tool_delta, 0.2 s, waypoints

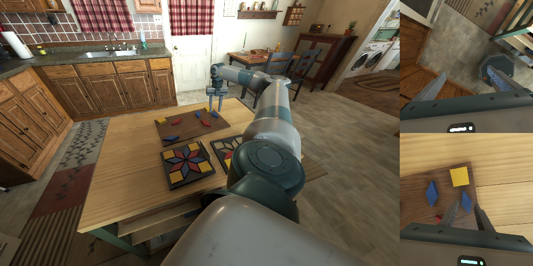R 105 482 794, 0 100 0, 100 0 8, 49. L -506 280 -289, 0 100 0, 52 0 85, 128. Base. Head -59 41. Camera 538, 0 66 75, 100 0 0

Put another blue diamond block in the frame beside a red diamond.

R499500516500500500500 L500500500500500500500
